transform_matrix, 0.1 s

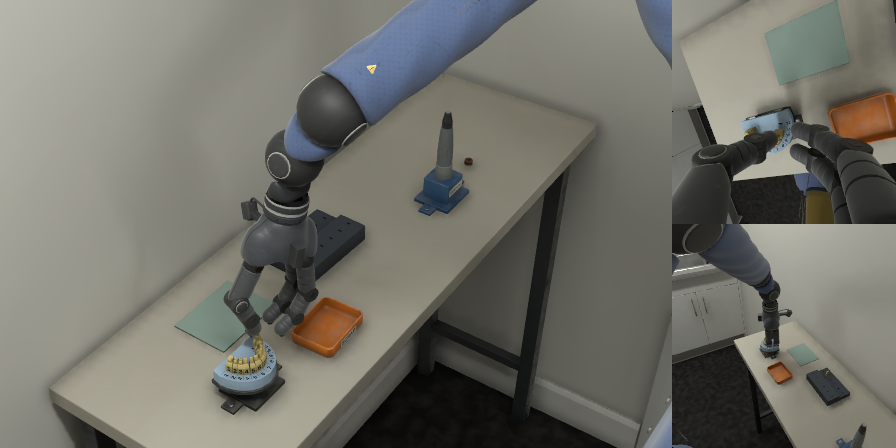R 697 149 104, 3 21 -98, -12 -97 -21, 15, tips 0 -19 177, 15 18 178, -15 19 178. Base. Camera -181 795 1126, 59 -52 -62, -66 -75 0
matrix: 0.992 -0.118 0.031 0.697 -0.122 -0.970 0.211 0.149 0.005 -0.213 -0.977 0.104; gripper: 0.015; thumb: 0.000 -0.019 0.177; index: 0.015 0.018 0.178; middle: -0.015 0.019 0.178
base: 0.000 0.000 0.000

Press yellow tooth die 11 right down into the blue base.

matrix: 0.993 -0.118 0.029 0.695 -0.122 -0.970 0.210 0.147 0.004 -0.212 -0.977 0.103; index: 0.015 0.017 0.178; middle: -0.015 0.018 0.178
